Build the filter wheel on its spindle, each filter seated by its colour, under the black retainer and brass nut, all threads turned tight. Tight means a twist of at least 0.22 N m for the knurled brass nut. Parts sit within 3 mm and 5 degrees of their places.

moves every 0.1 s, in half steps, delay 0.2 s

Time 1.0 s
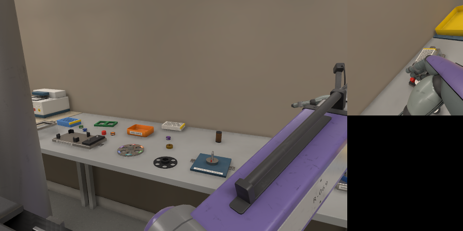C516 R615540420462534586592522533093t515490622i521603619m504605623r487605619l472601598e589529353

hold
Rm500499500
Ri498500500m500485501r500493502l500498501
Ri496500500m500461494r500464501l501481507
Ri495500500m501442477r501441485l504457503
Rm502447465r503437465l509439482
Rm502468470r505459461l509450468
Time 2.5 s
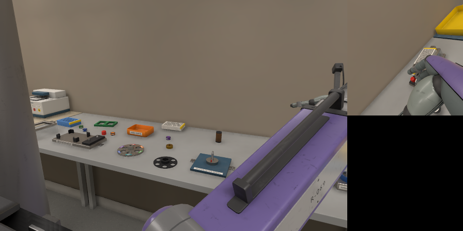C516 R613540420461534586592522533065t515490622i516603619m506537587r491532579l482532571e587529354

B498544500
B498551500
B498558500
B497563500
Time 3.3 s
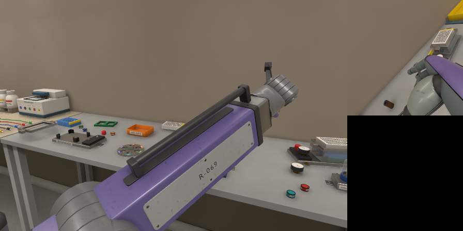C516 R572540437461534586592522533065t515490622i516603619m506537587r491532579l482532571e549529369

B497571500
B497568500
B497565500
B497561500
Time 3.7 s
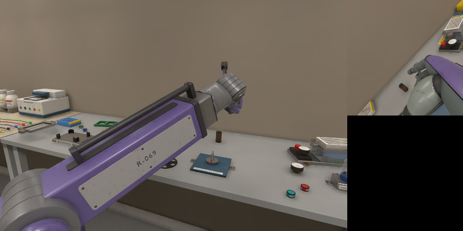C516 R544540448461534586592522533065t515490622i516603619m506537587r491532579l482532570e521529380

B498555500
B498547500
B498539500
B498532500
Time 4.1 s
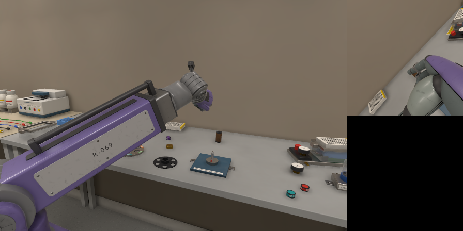C516 R520540457462535586592522533065t515490622i516603619m506537587r491532579l482532571e497529390

B499524501
B500514501
hold
hold
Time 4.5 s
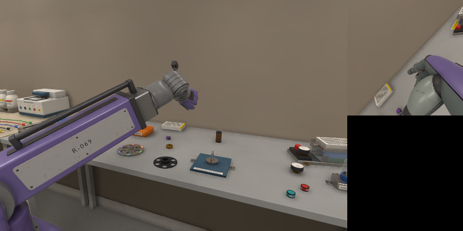C516 R509540462461535586592522533065t515490622i516603619m506537587r491532579l482532571e484529395

hold
hold
R497502503498494491500t500501500
R494506505494490481500t500504500i500496501
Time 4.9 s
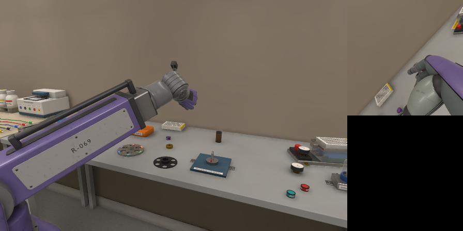C516 R509540462461534586592522533065t515490622i516603619m506537587r491532579l482532571e483529395

R490510509491486473500t500508500i499493502
R488510511490482468500t500510500i499491503
R488512511492480467500t500511500i500493502
R490512509490480466500t500511500i500493502
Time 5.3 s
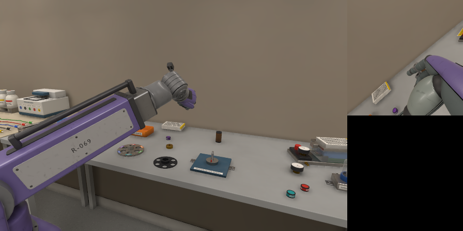C516 R507542463460544581591511539057t515495622i515598620m506537587r491532579l482532570e483529397

R490512509490480466500t500510500i500492502
R490512509492480467500t500503500i500495501
R490514509492480467500t500501500i500495501
R492514510492480467500
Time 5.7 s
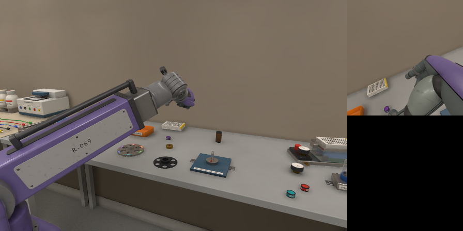C516 R505545465462558572585492552040t515508622i515589622m506536587r491532579l482532571e483530399

R492514510490480468500t500501500i500497500
R492514510490480468500
R490514509492480467500t500502500
R491514508493480469500
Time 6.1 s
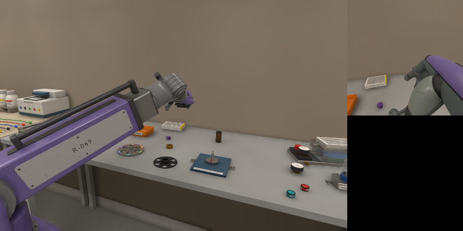C516 R504549467467571562573477564038t515508622i515585623m506536587r491532579l482532571e483530402

R491514508493478469500
R492514510492478467500
R492512510492478467500
R492512510493478469500
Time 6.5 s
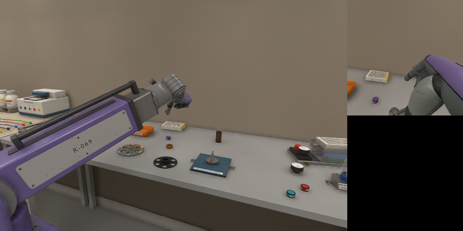C516 R502553469476581554556466576036t515510622i516585623m506536587r491532579l482532571e483531404

R493512507493478469500
R493514507493478469500
R492514510493478469500
R492514510494478470500
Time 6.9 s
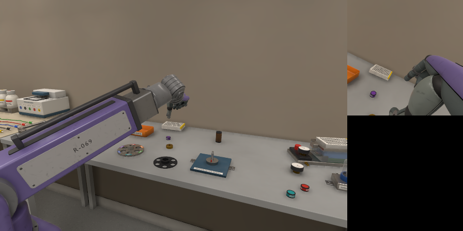C516 R501556471488588546535460585036t515510622i516585622m506536587r491532579l482532571e483532407

R492514510494476470500
R492514510494476470500
R491514511494476470500
R490512509494476470500
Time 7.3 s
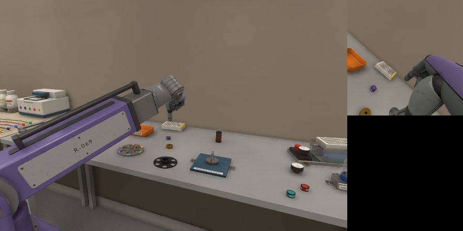C516 R500559473501591542511459590036t515510622i516585622m506536587r491532579l482532571e482533410

R490512509494474470500
R490512509494474470500
R490514509496474471500
R490514509496474471500
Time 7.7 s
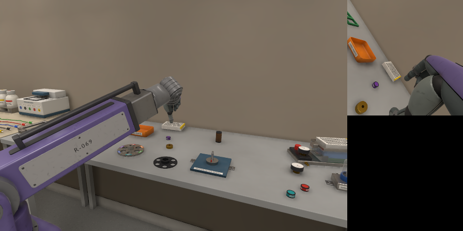C516 R499562475514591539486463592036t515510622i516585622m506536587r491532579l482532571e482533413

R488514511496472471500
R488512511494472473500
R485512511496472474500
R485514511496470474500
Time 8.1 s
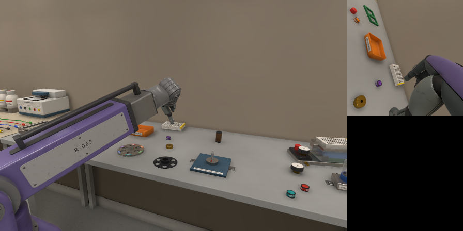C516 R497565477525588540462471588036t515510622i516585622m506536587r491532579l482532571e481534416

R483516510497470476500
R483514510497470476500
R480514510497468476500
R478514509495468477500
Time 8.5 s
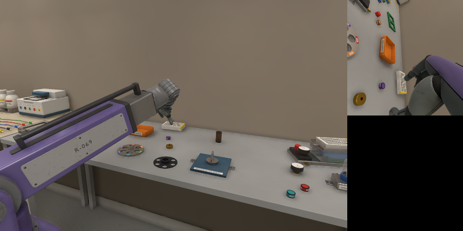C516 R494568480532584543440482578036t515510622i516585622m506536587r491532579l482532571e480535420

R476516509497468479500
R474516507497466481500
R470516508497464481500
R469516507497464484500
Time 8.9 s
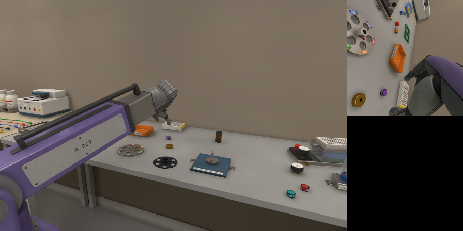C516 R489571482535580549422496562036t515510622i516585622m506536587r491532579l482532571e479536424

R464520505496464487500
R462522502493464490500
R450524499489464497500
R444524494484466503500
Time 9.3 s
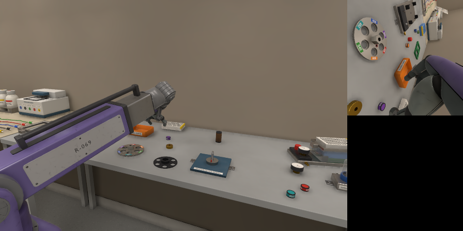C516 R482575484530577556409506541036t515510622i515585622m506536587r491532579l482532571e478538428

R440526487480468508500
R440524482477470510500
R442522475475472514500
R448518472475474514500
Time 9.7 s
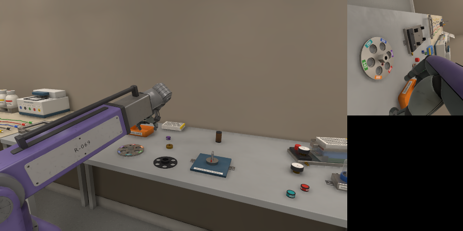C516 R470581483516584552402508517036t515510622i515585622m506536587r491532579l482532571e475540434

R459512475480478510500
R471506480485484508500
R484502488491490505500
hold
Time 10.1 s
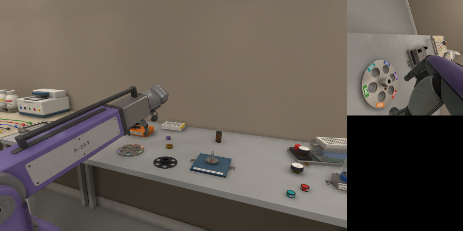C516 R460585477501592540400502499036t515510622i515585622m506536587r491532579l482532571e473542440

hold
R501500499
hold
hold
hold
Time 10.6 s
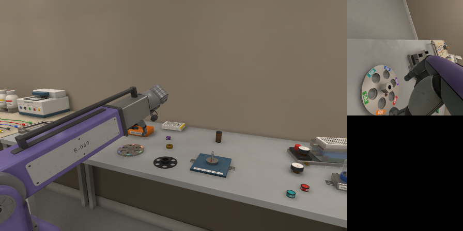C516 R458585476499593538400500496036t515510622i515585622m506536587r491532579l482532571e473542442

R500496497
hold
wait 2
R487516504500502500500t500501500i500497501
R473534509500504500500t500503500
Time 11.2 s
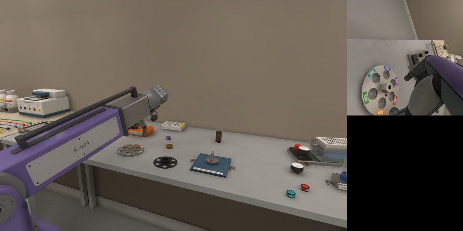C516 R458585476499593538400500496036t515510622i515585622m506536587r491532579l482532571e473542441

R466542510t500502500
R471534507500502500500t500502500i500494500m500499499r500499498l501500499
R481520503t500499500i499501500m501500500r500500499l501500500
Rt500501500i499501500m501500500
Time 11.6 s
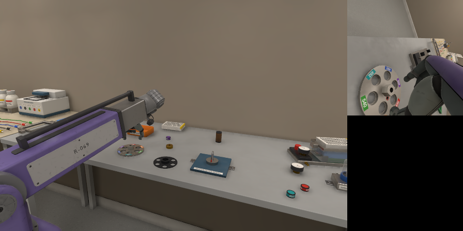C516 R454591478499593538400500498033t515512622i516582623m506536587r491532579l482532571e469547442

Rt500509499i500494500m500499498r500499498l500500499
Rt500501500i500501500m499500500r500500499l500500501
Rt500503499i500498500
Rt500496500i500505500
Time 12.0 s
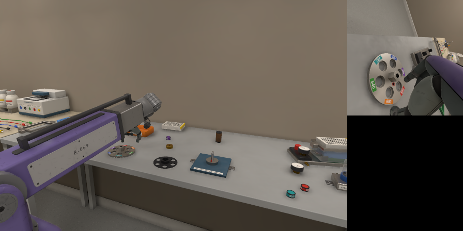C516 R452593478499593537400500499030t515514622i515581623m507536586r491531578l482532570e466549442

R486498494
R460496485500502500500
R441496480
R440496479500502500500
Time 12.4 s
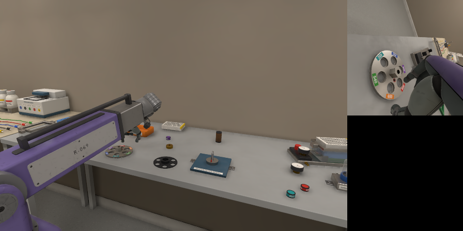C516 R451593478499593537400500499030t515514622i515581623m506536586r491532578l482532570e466549442

R455498484
R478500490
R494500497
hold
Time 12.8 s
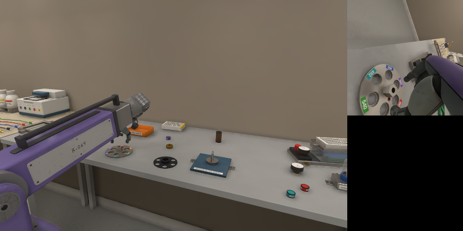C516 R440593475500593537400500500031t515513622i515582623m506536586r491532578l482532570e456549437

hold
R501514499t500503500i500499500
R501530499t500506500i500496500
R501534499t500509500i500493500
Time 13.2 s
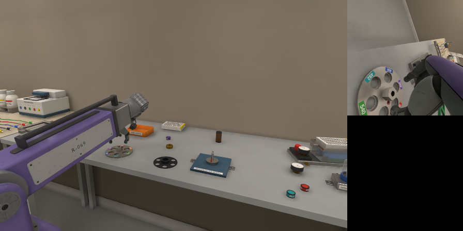C516 R439593474500593537400500500031t515513622i515582623m506536586r491532578l482532570e455549437

R501530499t500509500i500490500
R500518497i500491500
Rt500504500i500491500
Rt500504500i500491499
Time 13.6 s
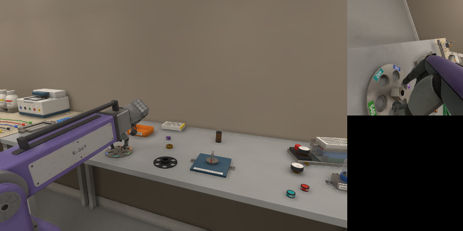C516 R439600474500593537400500500018t515522622i516574623m506536586r491532578l482532570e455554437

Rt500506500i500493499
Rt500509500
Rt500511500i500503500
Rt500503499i500497500l501500500
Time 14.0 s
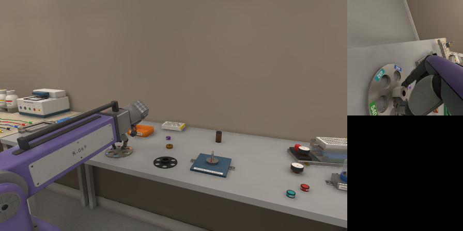C516 R439600474500593537400500500008t515527622i515564622m506536586r491532578l482532570e455555437

Rt501506497i502489498m501498496r500499496l501499497
Rt501508495i502482496l502499496
R501496499500502500500t501510496m501498496r500499496
R501476499501504499500t501514495m500498496r500499496l502500496
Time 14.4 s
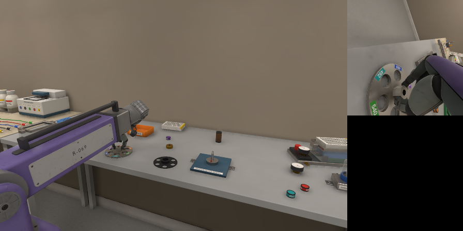C516 R439600474500593537400500500006t515530622i516565623m506535585r491531577l482532569e455555437

R500456497504510499500t501515495i502487497m500498496r500499496l501499496
R499450496510520496500m500499496r500499496
R500456497513530496500m500499496r500499496l501499496
R507458499516536497500t501514496m500499496r500499496
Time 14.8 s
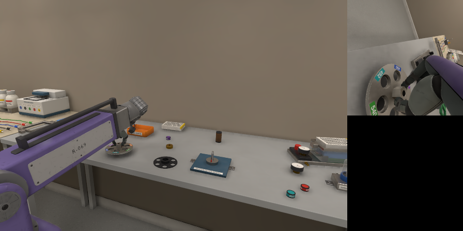C516 R439595474503592539400501505004t515529621i516563622m507533580r492530572l483531563e454551436

R515456502516536499500m500499496r500499496l501500497
R530454503511536501500m500499496r500499496
R543452499504538504500
R553462487497538506500m500500497r500500496l500501499
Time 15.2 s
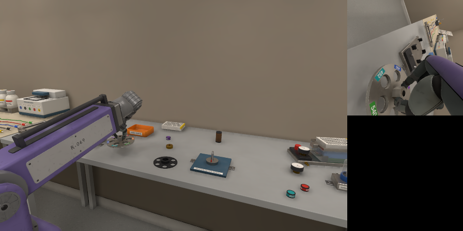C516 R441586475515588545404501529004t515529622i516563622m507532575r492529569l484530560e450546426

R559474476490536507500
R564486475490538507500
R562492479491538505500m500501498r500500497l500501499
R559496484493538504500
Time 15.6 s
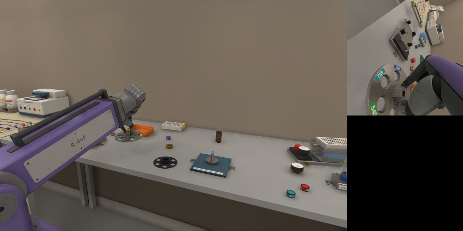C516 R453580472522590537415499553004t515529622i516563622m507532572r492529566l483531558e453540421

R557498486494540503500
R556498487496540501500
R554498488496540501500
R553496493497540500500
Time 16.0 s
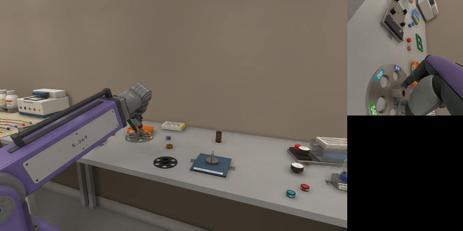C516 R465580469528593526433499575004t515529622i516563622m507533570r492529564l483531556e458539418

R553496493500540500500
R550498492501538499500
R550498490501540499500
R546498488499540499500
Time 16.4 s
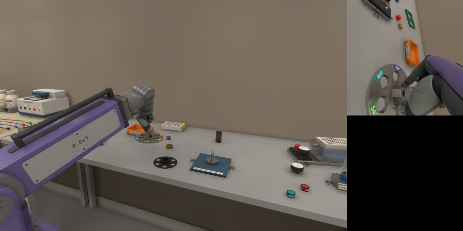C516 R476580467533593516457500590004t515529622i516563622m507533570r492529564l483531556e460538416

R546496485499540499500
R543498485499540499500
R543498482501540499500
R541498479501540499500
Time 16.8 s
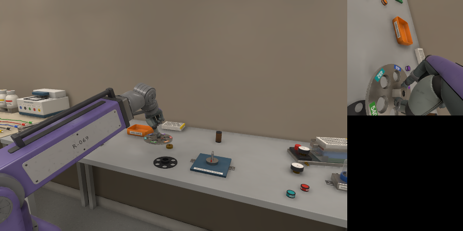C516 R486580464536593506484500599004t515529622i516563622m507533570r492529564l483531556e461538415

R539498478499540499500
R536496478499538499500
R536496478499538499500
R542498481500540500500
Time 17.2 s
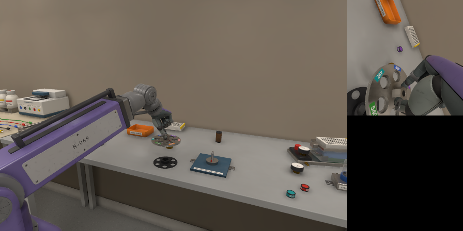C516 R495580460536593495512500599004t515529622i516563622m507533570r492529564l483531556e462539415

R546498485500540500500
R550498487499540499500
R549498485499540499500
R550498487500540497500
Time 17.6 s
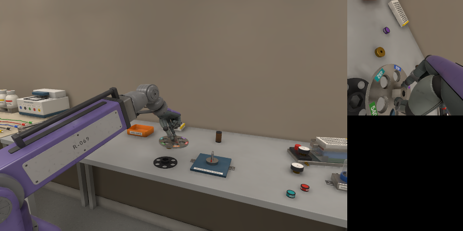C516 R503580456533593486539500592004t515529622i516563622m507533570r492529564l483531556e464538417

R550496487500540497500t502515495
R550496487499540499500
R552496485500540500500
R554498486500538500500
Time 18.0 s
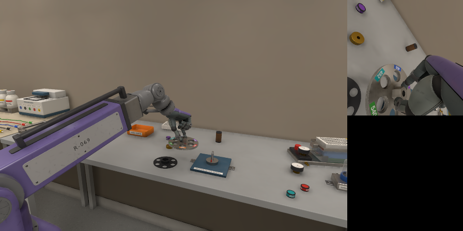C516 R514580453528593477563500577004t515529622i516563622m507533570r492529564l483531556e468538421

R556498484500540500500
R556498484499540499500
R556498484499540499500
R560498483499538499500
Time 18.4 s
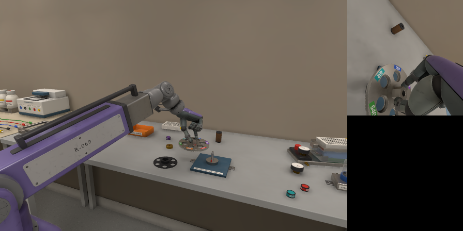C516 R525580450520593470582500557004t516529622i516563622m507533570r492529564l483531556e476537427

R563498483500538500500
R565500482500538500500
R560502483499536499500
R550508484499528499500
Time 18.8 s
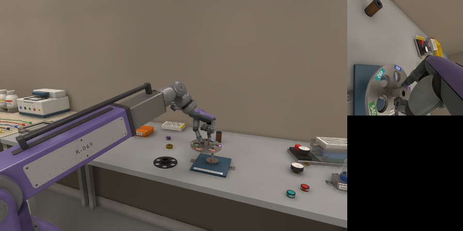C516 R537580447511593465595500532004t516529622i516563622m507533570r492529564l483531556e488537433

R536514489500520500500
R519510494500510500500
hold
hold
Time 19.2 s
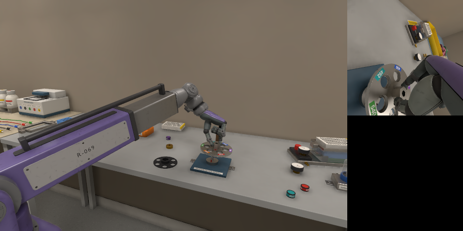C516 R546583444504593464599501514004t516529622i516563622m507533570r492529564l483531556e499539437

hold
hold
hold
hold
